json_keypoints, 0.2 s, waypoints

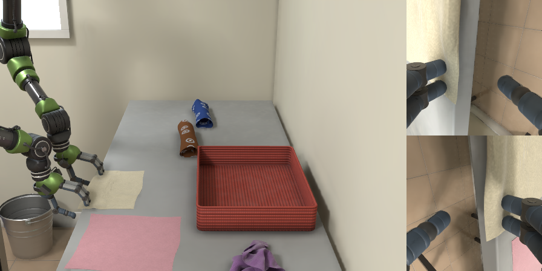R 292 -110 789, 71 -1 -70, 70 -1 71, 51, tips 0 -33 145, 12 35 147, -12 35 147. L 296 106 789, 71 0 -70, -70 1 -71, 51, tips 0 32 145, 12 -35 146, -12 -35 146. Base. Camera 677 -1503 1587, 0 93 -37, 100 0 0
{"right": {"points": [206.4, -109.4, 872.8, 267.4, -109.8, 763.6, 316.9, -110.5, 814.1], "thumb": [0.0, -33.0, 145.3], "index": [11.5, 34.6, 146.5], "middle": [-11.5, 35.1, 146.7]}, "left": {"points": [210.2, 106.7, 872.8, 271.1, 106.7, 763.6, 320.5, 106.0, 813.8], "thumb": [0.0, 32.4, 145.2], "index": [11.5, -35.1, 146.4], "middle": [-11.5, -35.3, 146.3]}, "base": [0.0, 0.0, 0.000]}

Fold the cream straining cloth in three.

{"right": {"points": [206.0, -109.1, 873.1, 273.7, -109.6, 769.6, 314.1, -110.2, 813.1], "thumb": [0.0, -26.7, 145.3], "index": [11.5, 28.9, 146.4], "middle": [-11.5, 29.6, 146.6]}, "left": {"points": [205.9, 106.7, 869.9, 275.1, 106.5, 767.4, 315.2, 106.0, 812.1], "thumb": [0.0, 27.4, 145.7], "index": [11.5, -28.1, 147.3], "middle": [-11.5, -30.0, 146.3]}, "base": [-0.2, -0.2, 0.000]}
